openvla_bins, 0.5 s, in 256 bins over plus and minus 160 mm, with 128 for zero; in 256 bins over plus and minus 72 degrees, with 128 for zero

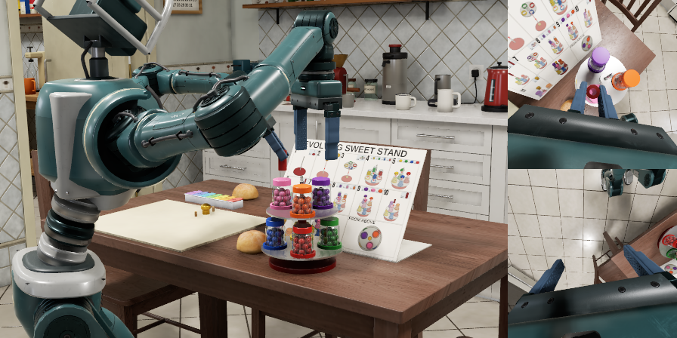R 109 -37 1304, 1 98 18, -37 -17 91, 110. L 73 -37 1852, 56 83 8, -14 19 -97, 21. Base. Camera 575, -2 -98 -18

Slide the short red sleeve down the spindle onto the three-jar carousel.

128 128 128 128 128 128 255 144 126 99 127 130 128 25 128 128 128
